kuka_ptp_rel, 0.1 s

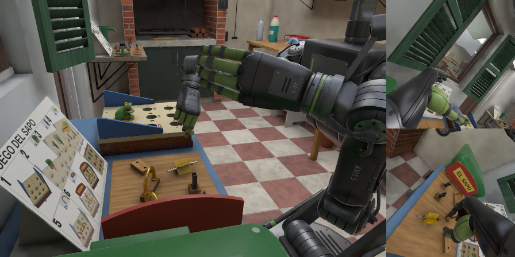R joints 59 33 -47 100 74 -78 -39, 514 -83 142, 30 -4 -95, 7 100 -2, 15, tips 15 25 124, 16 67 125, 6 44 74, -10 40 65, -22 39 59. L joints 43 21 28 108 80 -82 48, 493 266 430, 19 -98 -5, -94 -17 -29, 96, tips 15 12 123, 21 -106 124, 4 -106 125, -13 -107 122, -28 -104 102. Torso joints 306. Base. Camera 660 710 518, -19 -89 -41, -98 21 1

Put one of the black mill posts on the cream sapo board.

R: PTP_REL {A1 0.14, A2 -2.95, A3 -1.66, A4 -1.10, A5 -2.22, A6 0.77, A7 0.92}
R: GRIP(18.1)
